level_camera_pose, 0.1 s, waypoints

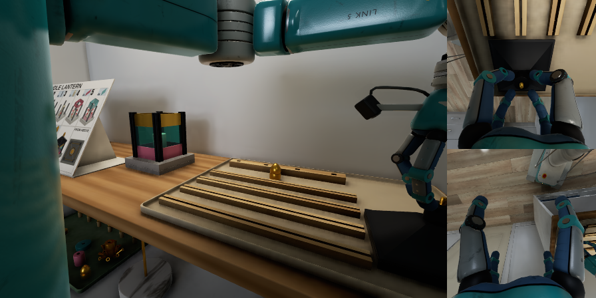R 369 -64 -113, 0 100 0, -15 0 99, 126, tips 0 -73 123, 72 0 123, 0 72 123, -72 0 123. L 262 108 220, 0 100 -1, -28 1 96, 37, tips 0 26 121, 24 0 122, 0 -24 122, -25 0 121. Base. Head 51 12. Camera 986, 0 21 98, 100 0 0
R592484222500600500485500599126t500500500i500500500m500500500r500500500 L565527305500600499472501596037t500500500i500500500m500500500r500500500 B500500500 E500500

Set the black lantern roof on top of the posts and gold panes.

L565530305500600499472501596036t500499502i499500502m500501502r501500502 E499500
